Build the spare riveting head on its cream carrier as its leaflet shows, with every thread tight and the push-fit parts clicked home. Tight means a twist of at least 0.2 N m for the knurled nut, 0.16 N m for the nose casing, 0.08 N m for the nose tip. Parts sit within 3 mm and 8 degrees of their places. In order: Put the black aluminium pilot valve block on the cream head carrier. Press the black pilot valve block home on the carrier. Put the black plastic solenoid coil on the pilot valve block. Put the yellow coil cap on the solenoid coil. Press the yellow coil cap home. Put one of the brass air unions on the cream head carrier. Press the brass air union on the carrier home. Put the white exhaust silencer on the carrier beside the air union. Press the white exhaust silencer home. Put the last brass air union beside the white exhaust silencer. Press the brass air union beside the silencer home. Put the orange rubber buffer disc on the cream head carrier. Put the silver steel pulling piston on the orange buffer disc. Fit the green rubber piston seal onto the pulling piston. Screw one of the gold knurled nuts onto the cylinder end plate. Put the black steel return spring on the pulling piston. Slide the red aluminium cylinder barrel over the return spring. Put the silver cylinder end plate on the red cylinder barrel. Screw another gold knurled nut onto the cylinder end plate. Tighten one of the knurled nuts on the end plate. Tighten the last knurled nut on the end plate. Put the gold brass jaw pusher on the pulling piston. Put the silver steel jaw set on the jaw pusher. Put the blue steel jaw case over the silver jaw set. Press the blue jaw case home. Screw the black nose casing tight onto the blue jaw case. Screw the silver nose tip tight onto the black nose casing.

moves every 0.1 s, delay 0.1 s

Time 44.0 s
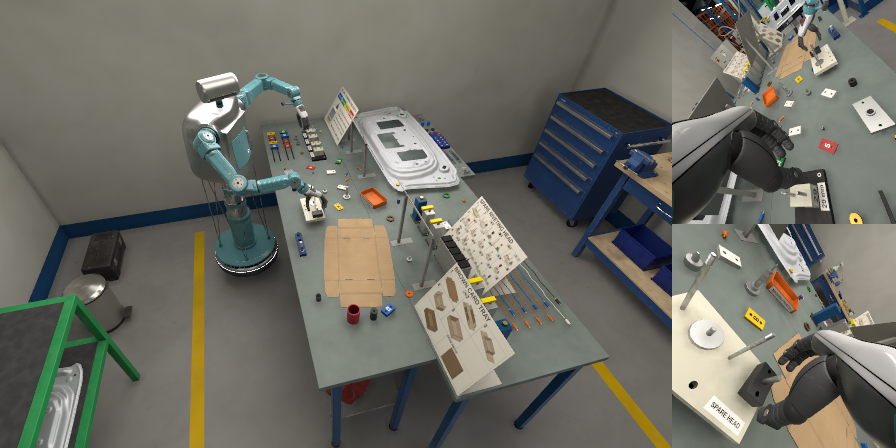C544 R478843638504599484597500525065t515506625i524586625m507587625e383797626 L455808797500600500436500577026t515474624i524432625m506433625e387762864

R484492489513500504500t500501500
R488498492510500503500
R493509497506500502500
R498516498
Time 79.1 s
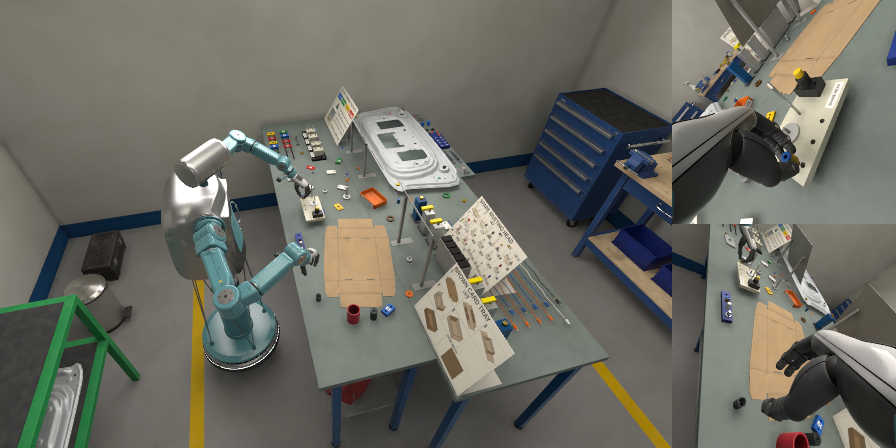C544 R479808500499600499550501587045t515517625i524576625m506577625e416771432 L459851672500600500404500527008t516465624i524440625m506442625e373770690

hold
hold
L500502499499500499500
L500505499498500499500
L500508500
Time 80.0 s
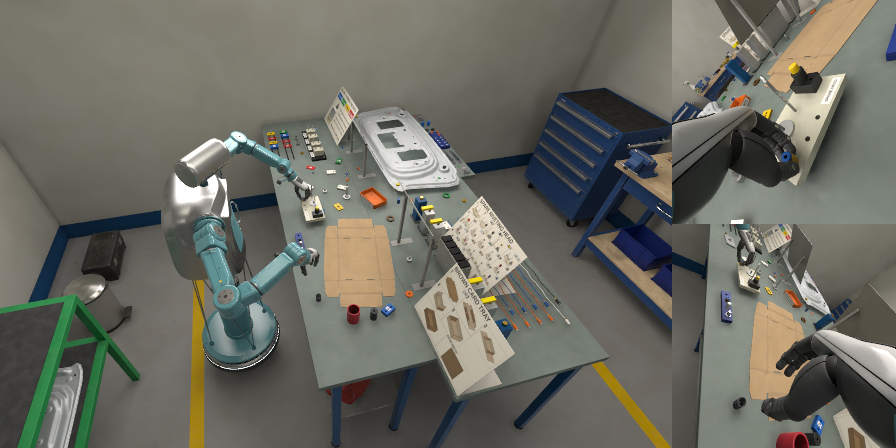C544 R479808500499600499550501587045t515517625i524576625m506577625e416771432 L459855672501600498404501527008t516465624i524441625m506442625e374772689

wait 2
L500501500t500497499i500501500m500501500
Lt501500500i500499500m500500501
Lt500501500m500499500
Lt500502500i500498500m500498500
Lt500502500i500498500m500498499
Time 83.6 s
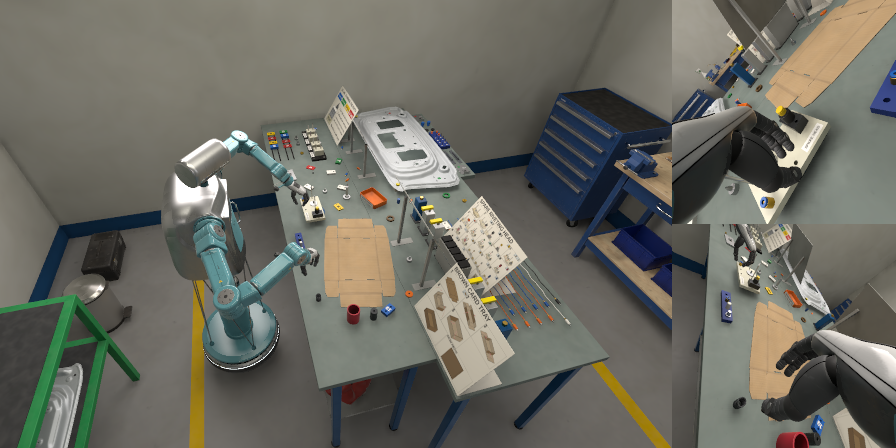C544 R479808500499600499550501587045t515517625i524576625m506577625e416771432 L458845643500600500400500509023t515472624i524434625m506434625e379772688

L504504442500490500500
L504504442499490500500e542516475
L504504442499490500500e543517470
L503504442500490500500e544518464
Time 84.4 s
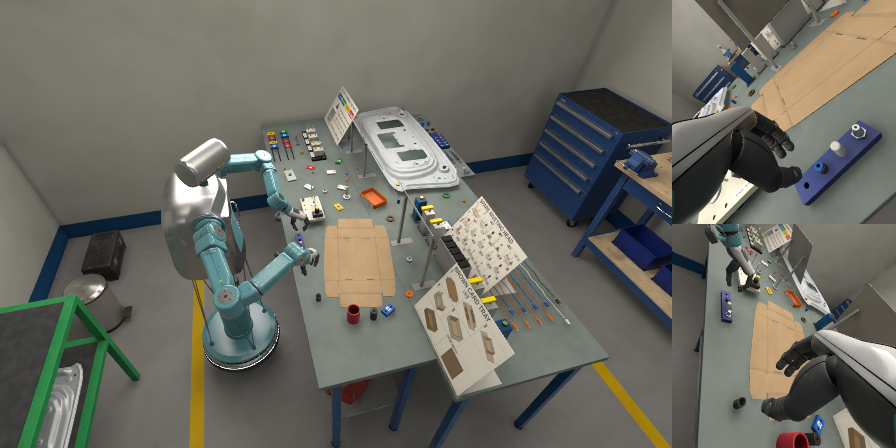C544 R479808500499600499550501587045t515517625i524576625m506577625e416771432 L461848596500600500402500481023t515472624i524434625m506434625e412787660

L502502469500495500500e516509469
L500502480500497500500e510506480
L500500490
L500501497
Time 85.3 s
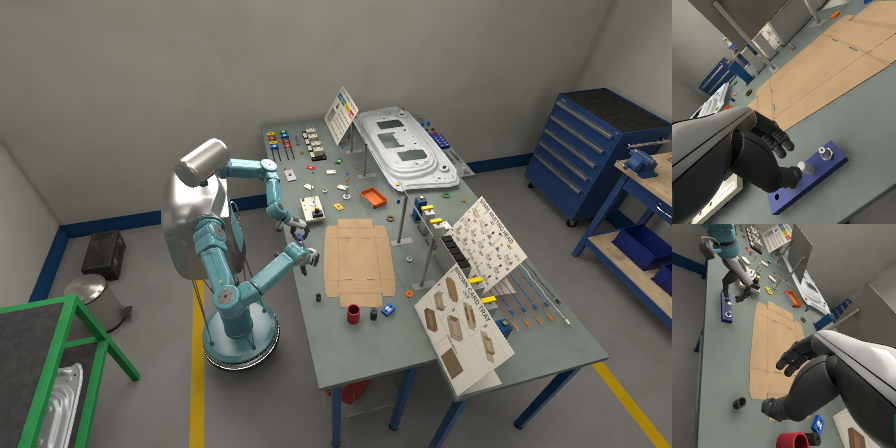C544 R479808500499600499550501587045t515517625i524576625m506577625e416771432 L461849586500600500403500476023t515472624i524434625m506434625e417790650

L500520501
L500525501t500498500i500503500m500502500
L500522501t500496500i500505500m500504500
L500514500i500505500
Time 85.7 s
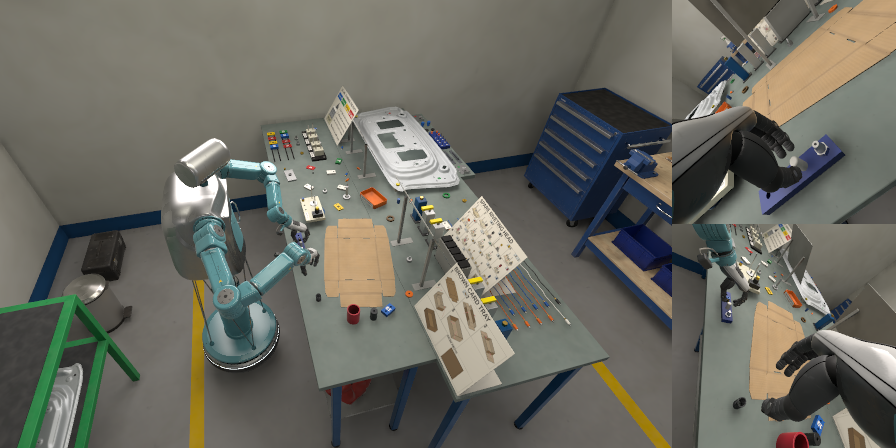C544 R479808500499600499550501587045t515517625i524576625m506577625e416771432 L461858586500600500403500476021t515471624i524436626m506435625e415795649

L500507500t500497501i500506500m500504501
L500503500t500497501m500504501
L500500500500499500500t500496500m500504500
Li500503499m500502499
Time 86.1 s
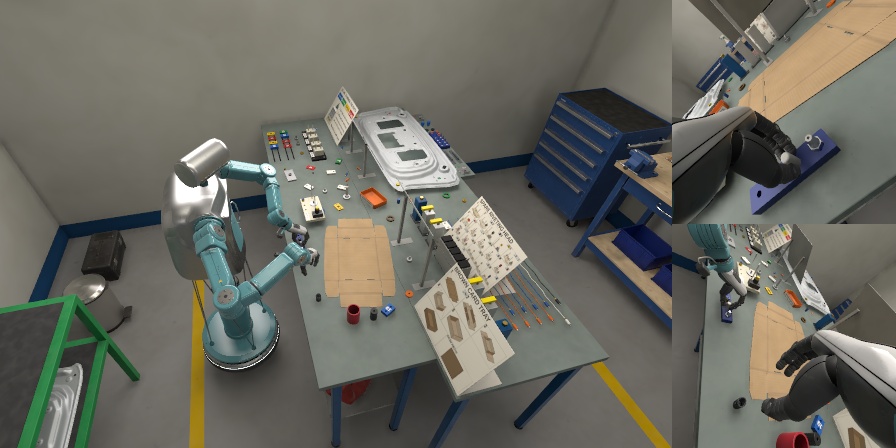C544 R479808500499600499550501587045t515517625i524576625m506577625e416771432 L461860586500600500403500476011t515468625i524442626m506440626e415796649

Lt500493497i499505498m500503498
Lt500496499i499503499m500501499
Lt501496499i499503500m500501500
L500498500t501495499i500504499m500502500
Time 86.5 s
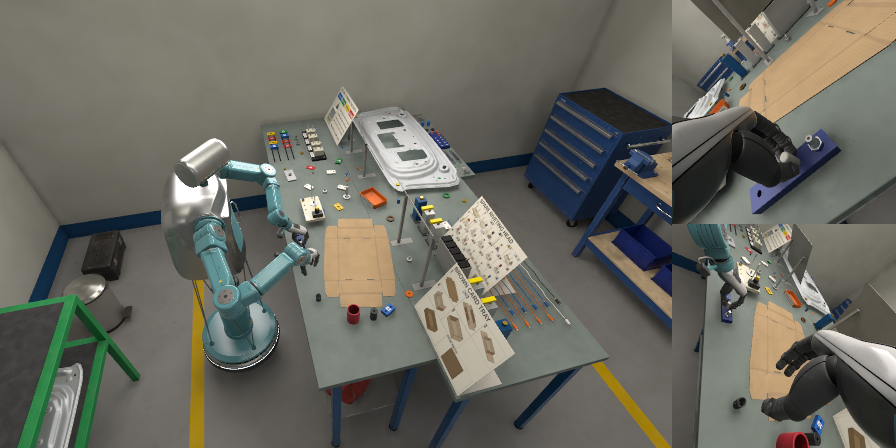C544 R479808500499600499550501587045t515517625i524576625m506577625e416771432 L461860586500600500403500475009t515466624i524442625m506442625e415796649

L500493500e502494501
L500487502m500502499e503490504
L500482506
L500479513t502494498
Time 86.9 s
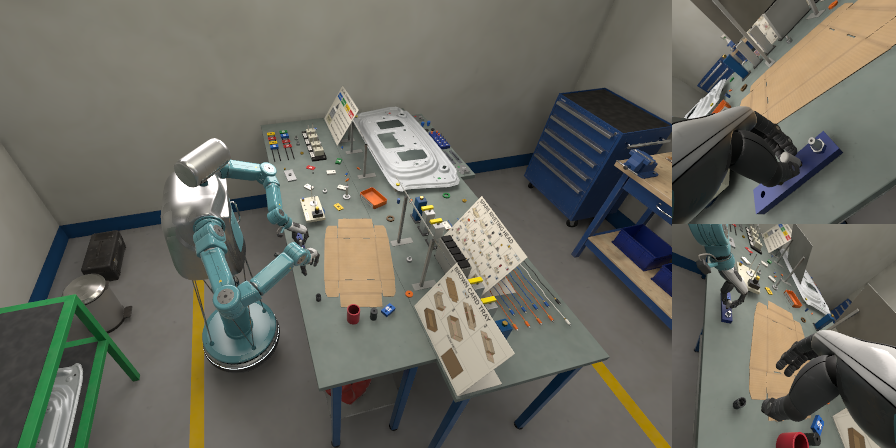C544 R479808500499600499550501587045t515517625i524576625m506577625e416771432 L461855587500600500403500475008t515466624i525443625m507443625e416793650

L500478523
L501482534
L500489544e480484536
L500494550e475484538
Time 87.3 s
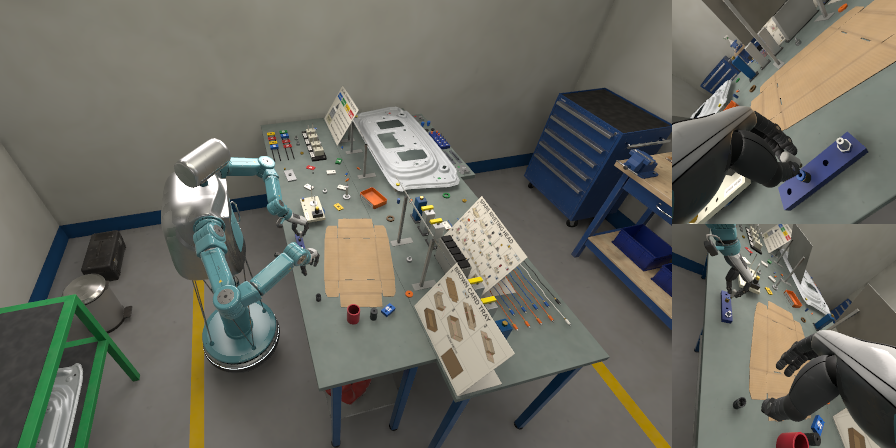C544 R479808500499600500550501587045t515517625i524576625m506577625e416771432 L461848598500600500403500475008t515466624i525443625m507443625e410787662

L500496553i498504499m500502499e471485537
L501496553t501494499i498505499m500503499e468486534
L501496554t501493498e467486531
L500497554e466486528
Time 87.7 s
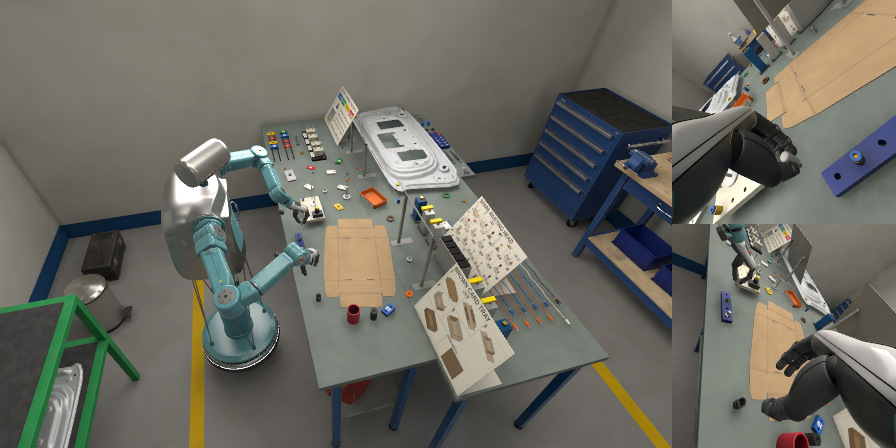C544 R479808500499600500550501587045t515517625i524576625m506577625e416771432 L462846620500600500403500475008t515466624i524443626m507443625e398781677

L500497554t502492498i499505498e467486524
L500496554e468486520
L500497554
L500499550
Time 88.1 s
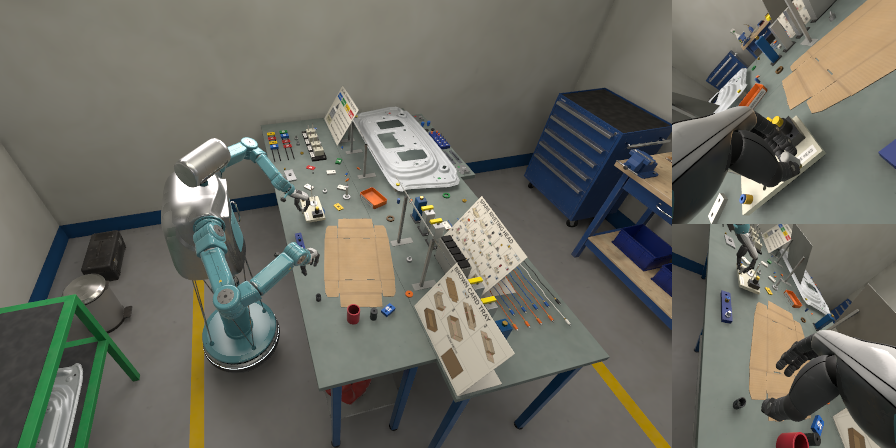C544 R479808500499600500550501587045t515517625i524576625m506577625e416771432 L462845645500600500403500475007t515466624i524443626m507443625e384775685

L500502544
L500506535
L500509525
L500511515
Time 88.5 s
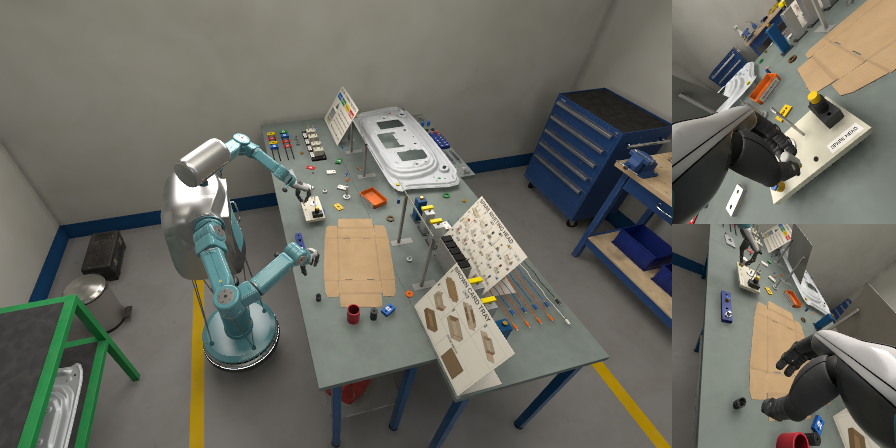C544 R479808500499600499550501587045t515517625i524576625m506577625e416771432 L462846660500600500403500475007t515465624i524443626m507443625e377774688

L500510506
L500507501
hold
hold
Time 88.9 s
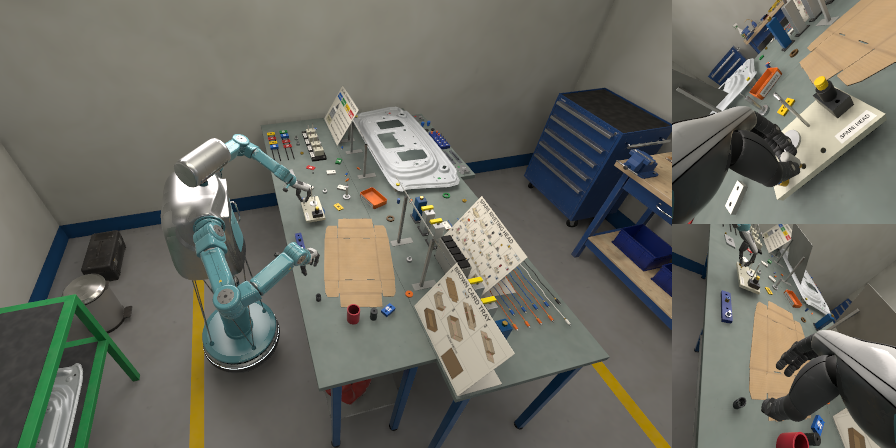C544 R479808500499600499550501587045t515517625i524576625m506577625e416771432 L462850662500600500403500475007t515465624i524443626m507443625e377775688

hold
L500502500499501497500
L500505500499501494500
L499508500499500495500
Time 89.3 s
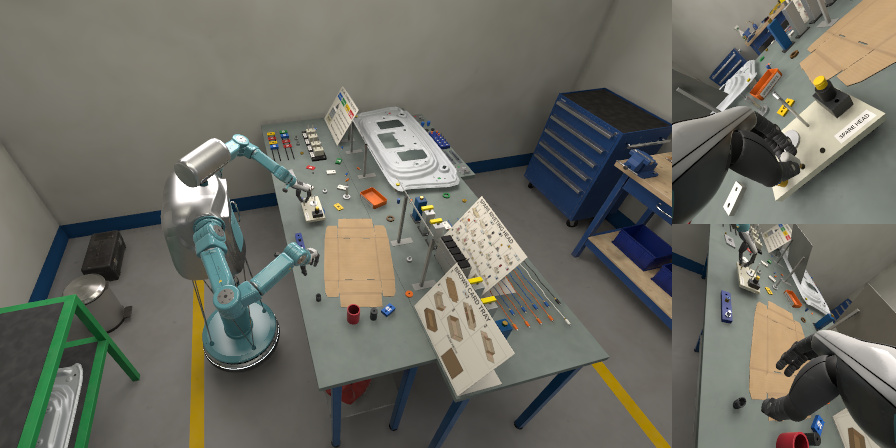C544 R479808500499600499550501587045t515517625i524576625m506577625e416771432 L462851662504600499403504476007t515465624i524443626m507443625e376776688

L499510500
L500509500
L500507500
L501504500t501494498
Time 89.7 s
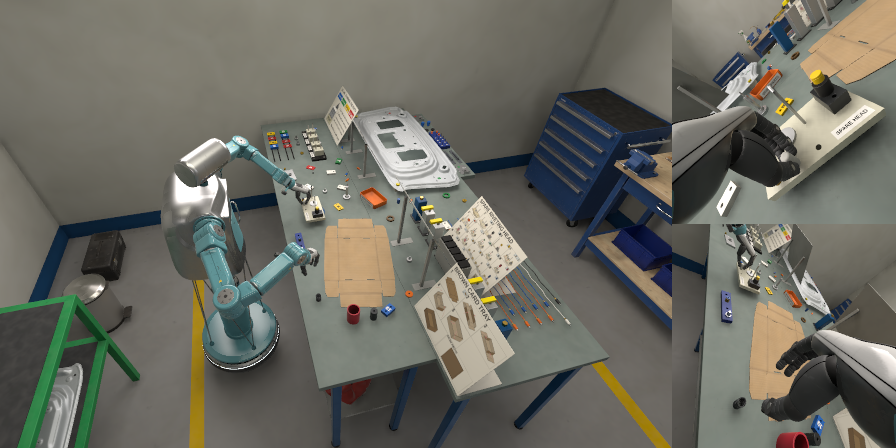C544 R479808500499600499550501587045t515517625i524576625m506577625e416771432 L462855662506600499403505476007t516465624i524443626m507443625e375778688

hold
L500501500
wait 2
Lt501496499i500503499m500501499
Lt500500501i500501500m500501500
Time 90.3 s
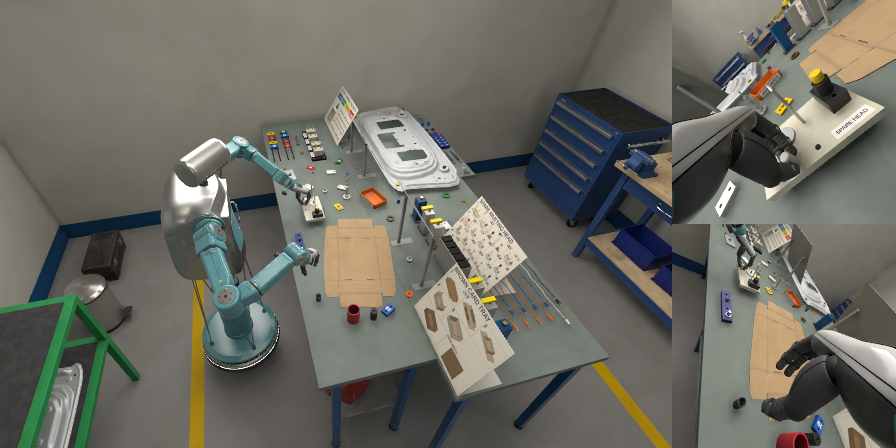C544 R479808500499600499550501587045t515517625i524576625m506577625e416771432 L462855662506600498403506476007t515466624i524443626m507443625e376778688

Lt500501500i500499500m500499500
Lt500502500i499498500m500498500
Lt500502499i500497500m500497500
L500499500t500503500i500497500m500497500
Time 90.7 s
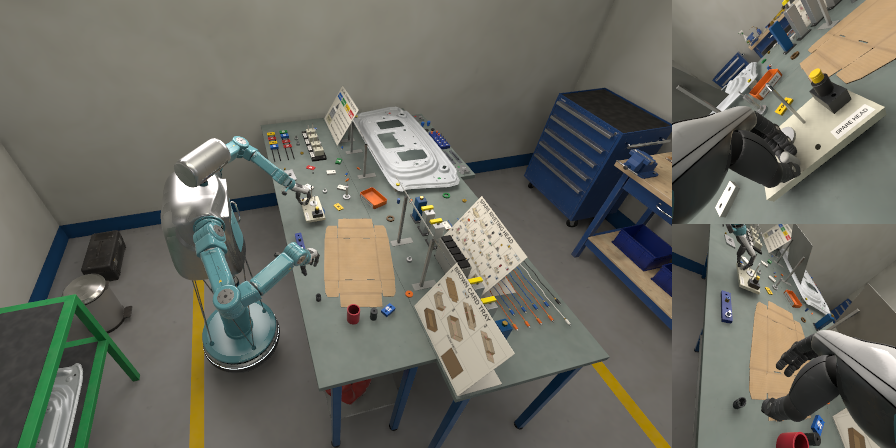C544 R479808500499600499550501587045t515517625i524576625m506577625e416771432 L462855662506600498403505476011t515468624i524442626m507442625e376778688

L500490500i500497500m500497500e499492502
L500481500t500501500i500496500m500496500
L498481501500500501500
L494487502500500502500
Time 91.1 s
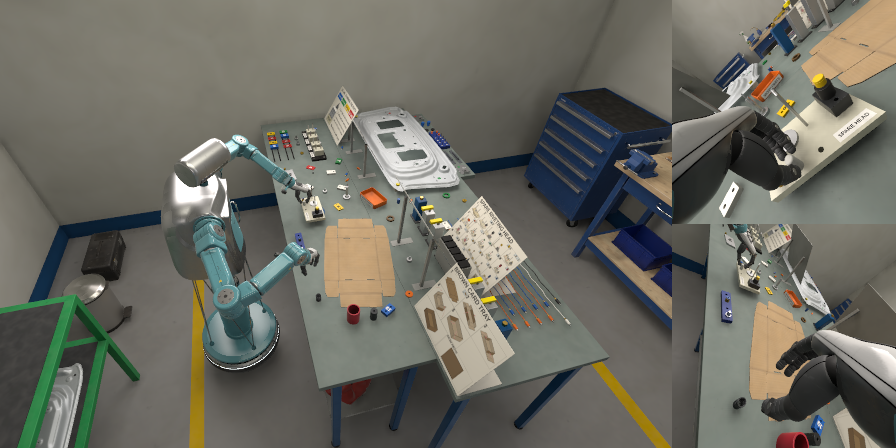C544 R479808500499600499550501587045t515517625i524576625m506577625e416771432 L462850662506600498403505476018t515470624i524437626m507437625e375775689

L491493503501500504500
L490500503501500505500
L493508502
L497514501
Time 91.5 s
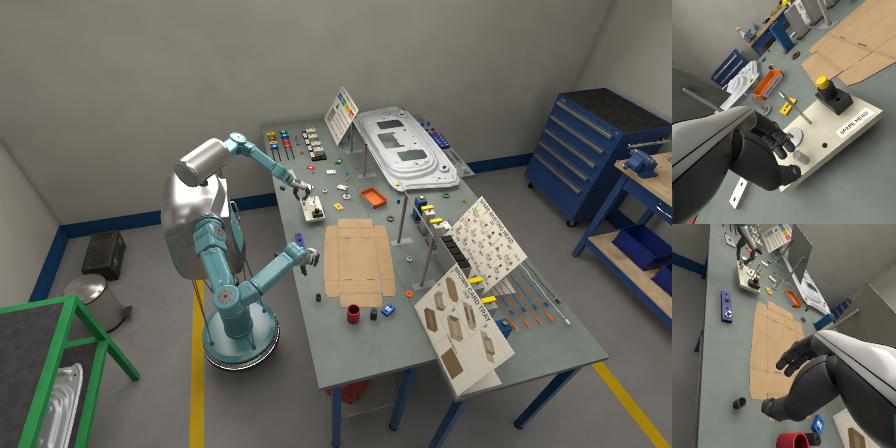C544 R479808500499600499550501587045t515517625i524576625m506577625e416771432 L458848663501600499403501476019t515470624i524436626m507436625e373774689

L499513500
hold
L497501500
L497492500i501496501
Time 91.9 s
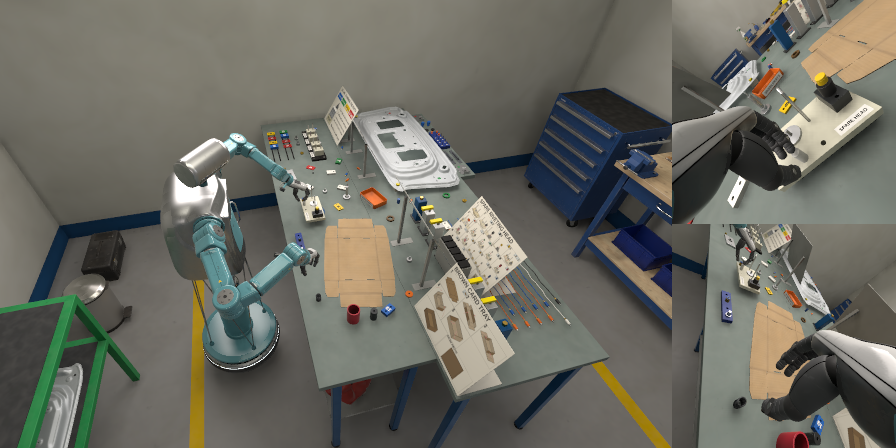C544 R479808500499600500550501587045t515517625i524576625m506577625e416771432 L458849663502600499403502476018t515470624i523438625m507436625e373774689

L498491500
L500494500i500499500
Li500501500
hold
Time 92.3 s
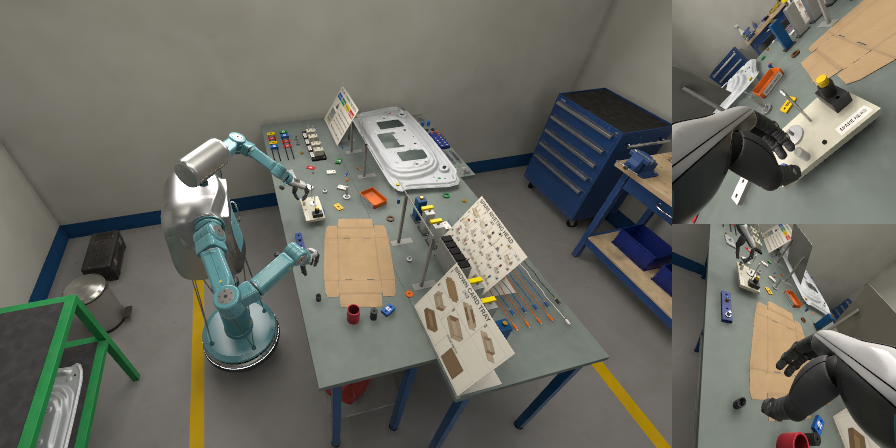C544 R479808500499600499550501587045t515517625i524576625m506577625e416771432 L457847664501600499403500476019t515470624i524435626m507436625e372773690

L500500500
L500498499
L500494499
L500491495t500503501i500498500m500497501
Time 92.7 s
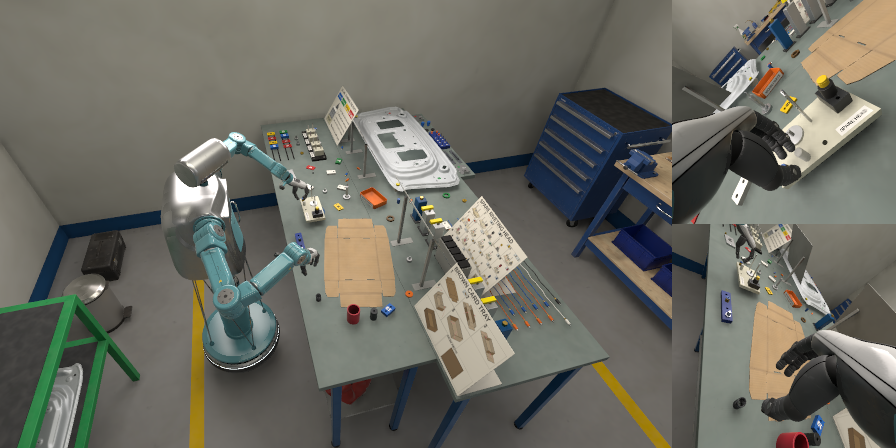C544 R479808500499600499550501587045t515517625i524576625m506577625e416771432 L457846663500600499403500476019t515470624i524436626m507436625e372773690

L500490487
L501492477t500502500m500498500
L501495466e517501495
L501500457e524504492
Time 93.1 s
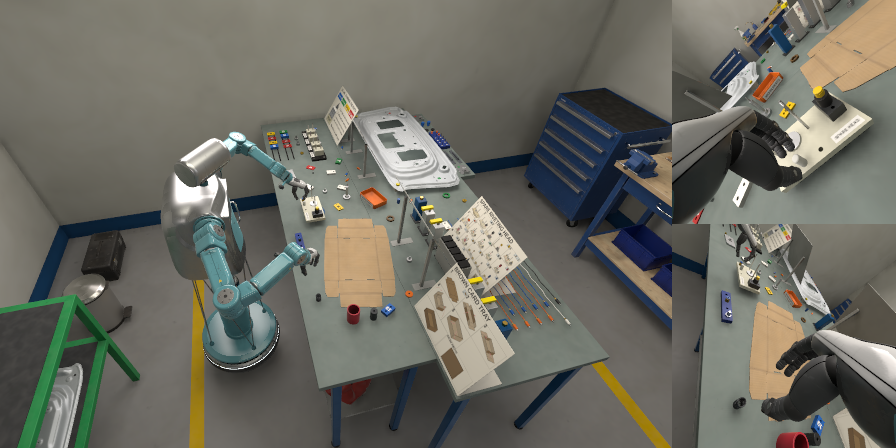C544 R479808500499600499550501587045t515517625i524576625m506577625e416771432 L458842656501600499403500476023t515472625i524434626m507434625e376773689

L501504451e530509488
L501507448e533513485
L501508447e535515481
L501508447e536516477
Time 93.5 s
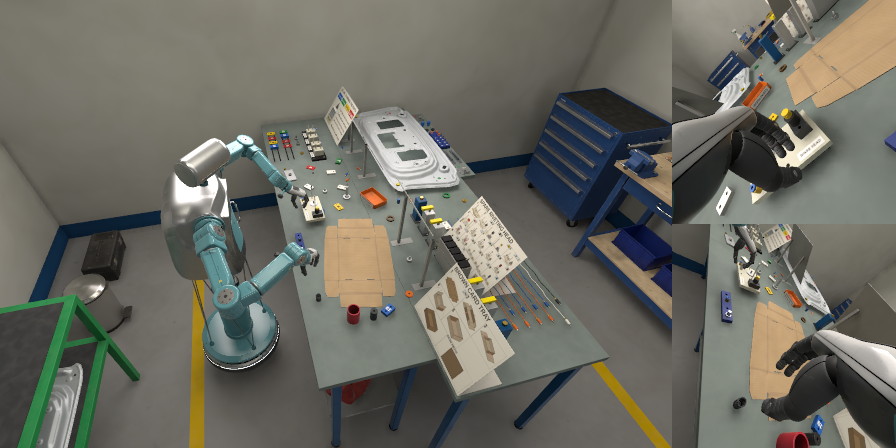C544 R479808500499600499550501587045t515517625i524576625m506577625e416771432 L458844636501600500403500475024t515473624i524434626m507434625e389777683

L501507447e536515474
L501507448
L501507448
L501507452
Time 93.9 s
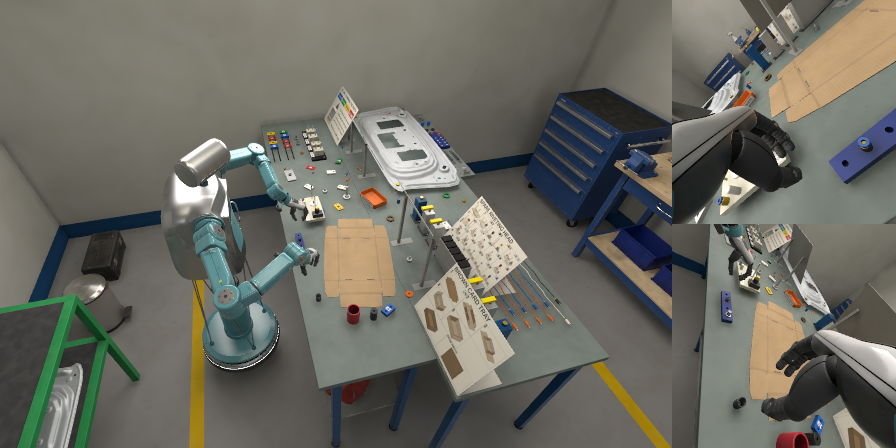C544 R479808500499600499550501587045t515517625i524576625m506577625e416771432 L458847614501600500403500476024t515473624i524434626m507434625e403784671

L501506458
L501505468e519508474
L500503478
L500501488
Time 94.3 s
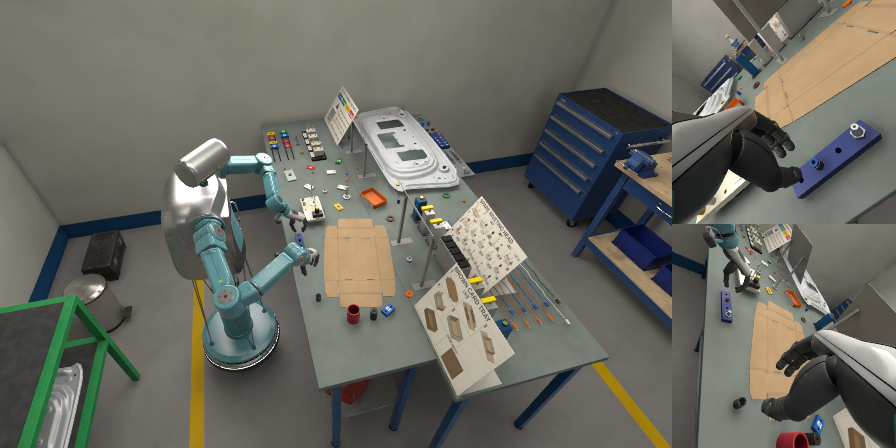C544 R479808500499600499550501587045t515517625i524576625m506577625e416771432 L459850598500600500403500475024t515473624i524434626m507434625e411788660

hold
hold
hold
hold
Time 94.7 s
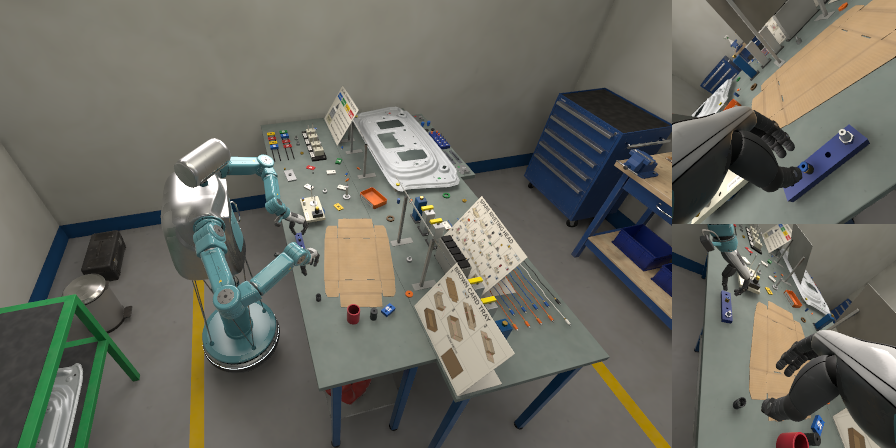C544 R479808500499600499550501587045t515517625i524576625m506577625e416771432 L459850596500600499403500476024t515473624i524434626m507434625e412789659

L500506500
L500513500
L500521501
L501525501t500497500i500504500m500502500
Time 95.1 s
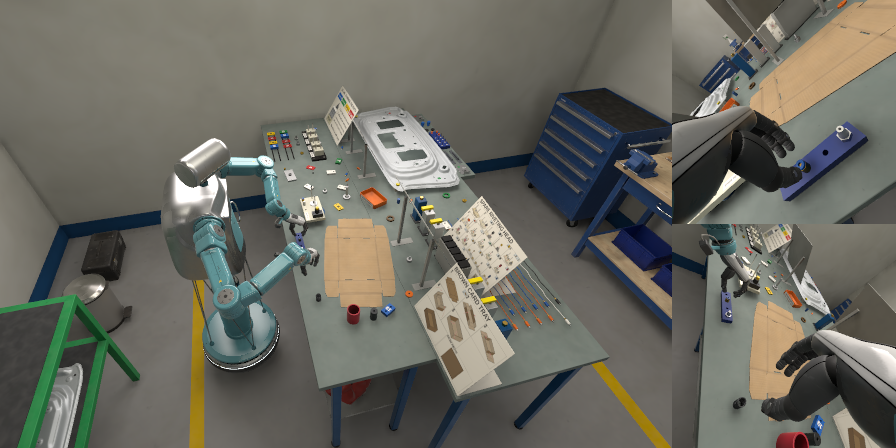C544 R479808500499600499550501587045t515517625i524576625m506577625e416771432 L459855596500600500403500476024t515473624i524434626m507434625e411791658

L501522500t500494500i500506500m500505500
L500515500i500506500
L500507500t500495500i499505500m500505500
Lt500499500i499502500m500501500
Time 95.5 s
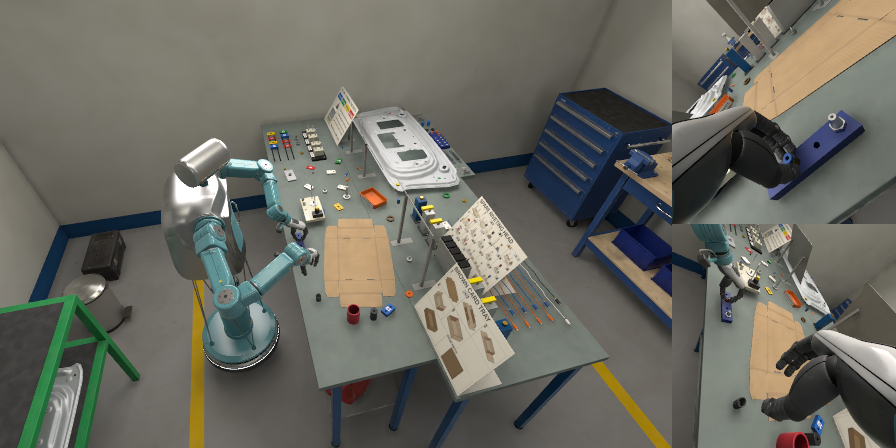C544 R479808500499600499550501587045t515517625i524576625m506577625e416771432 L459861596500600499403500476012t515467624i524440626m507439625e410795657

Lt500496499i499503499m500502500
Lt501495498m500501499
Lt501496499i500503499m500502499
Li500504499
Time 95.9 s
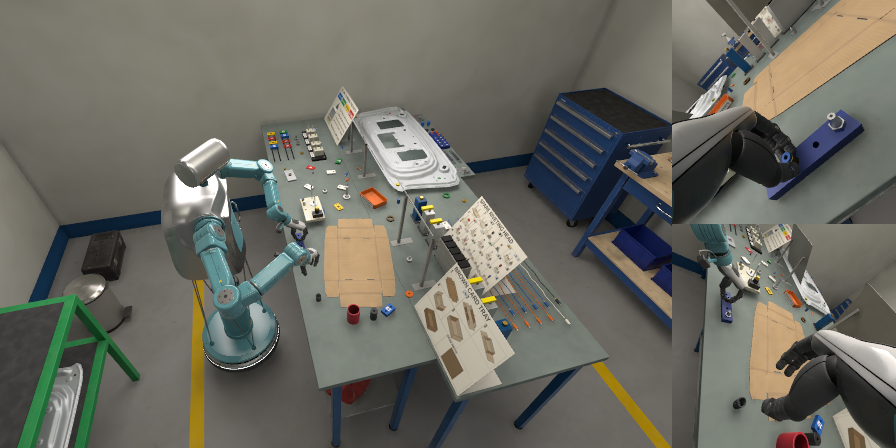C544 R479808500499600499550501587045t515517625i524576625m506577625e416771432 L459861596500600499403500476010t515466624i524441626m507440625e410795657

L500500500
L500498500t500495499e503496499
L500493500
L500485502500499500500i499504499
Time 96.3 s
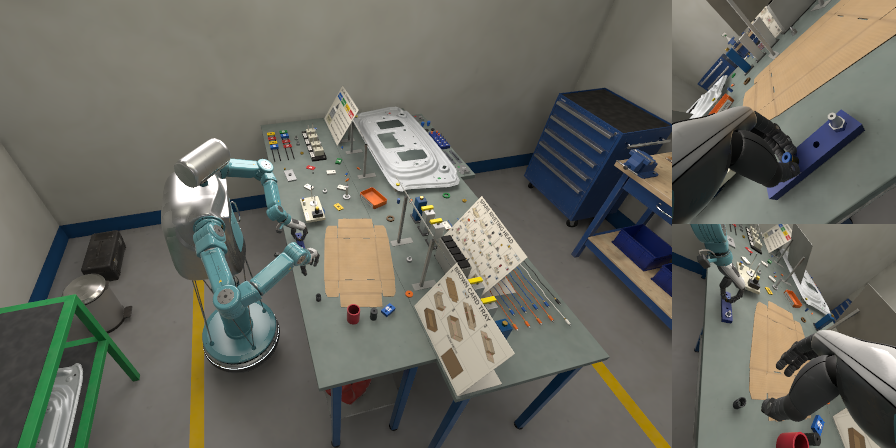C544 R479808500499600499550501587045t515517625i524576625m506577625e416771432 L459860596500600499403500476009t514466624i524442626m507441624e411794657

L500478506t501495499
L502474515500497500500
L502473525500495500500
L503474536500493500500e488480524
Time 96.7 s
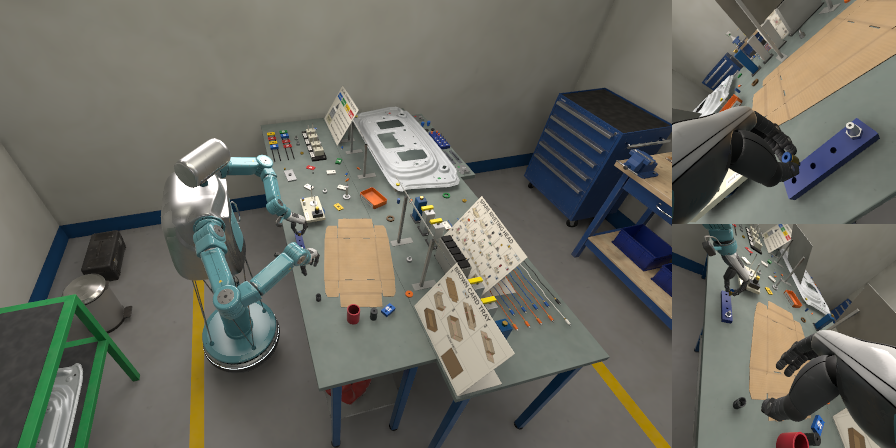C544 R479808500499600500550501587045t515517625i524576625m506577625e416771432 L459850602501600499404501471009t514465624i524442626m507441624e409789663

L504478545500491501500e483479527
L505480551500490501500e479481527
L505482553501490500500e477483526
L505482554501489500500e476484524
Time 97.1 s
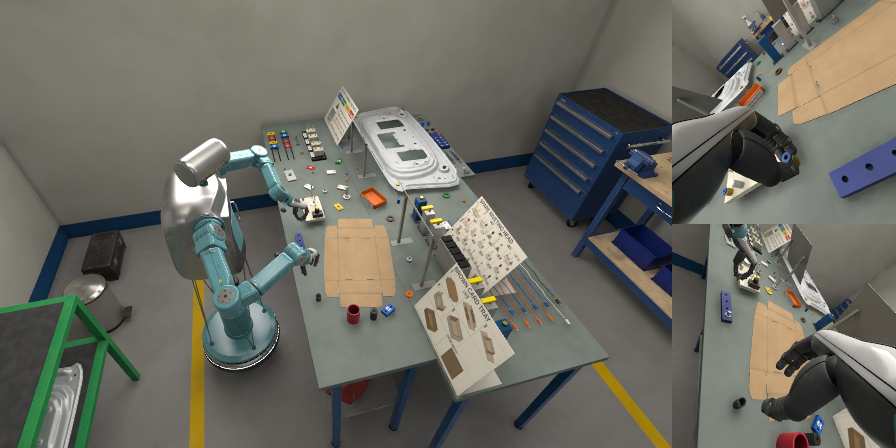C544 R479808500499600500550501587045t515517625i524576625m506577625e416771432 L461841622500600500409500459009t514465624i524442626m507441624e401780674

L505482553500489500500e476485521
L505484551500490500500e477486518
L505488548500491500500
L504496540500492500500
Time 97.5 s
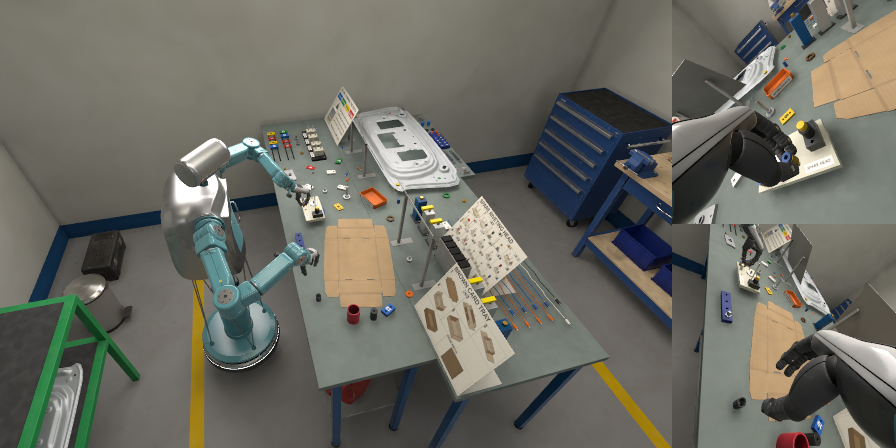C544 R479808500499600500550501587045t515517625i524576625m506577625e416771432 L463835644500600499416500446009t514465624i524442626m507441624e391775682

L503506530501494500500
L501517518501496500500t502495499
L500526508
L500530502
